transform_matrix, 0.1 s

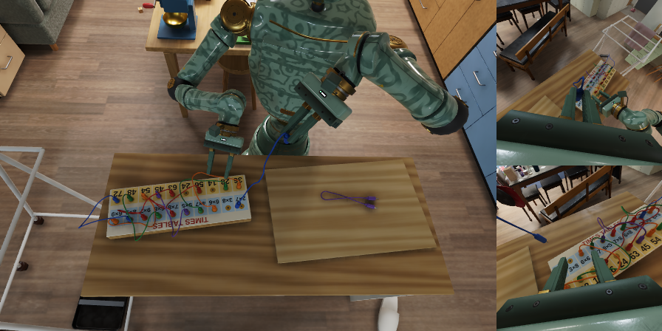R 529 -138 1049, 78 7 -63, 9 -100 1, 45. L 518 39 1338, 59 -43 -68, -59 -81 1, 13. Base. Camera 877 44 1849, -45 -11 -89, -32 95 4
right matrix: 0.624 0.091 0.776 0.529 0.065 -0.996 0.065 -0.138 0.779 0.010 -0.627 1.049; gripper: 0.045
left matrix: 0.554 -0.588 0.589 0.518 -0.399 -0.809 -0.433 0.039 0.731 0.005 -0.682 1.338; gripper: 0.013
base: 0.000 0.000 0.000

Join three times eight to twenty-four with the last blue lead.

right matrix: 0.561 0.099 0.822 0.525 0.060 -0.995 0.079 -0.108 0.825 0.005 -0.565 1.042
left matrix: 0.466 -0.657 0.592 0.548 -0.404 -0.754 -0.518 0.009 0.787 0.002 -0.617 1.338; gripper: 0.000
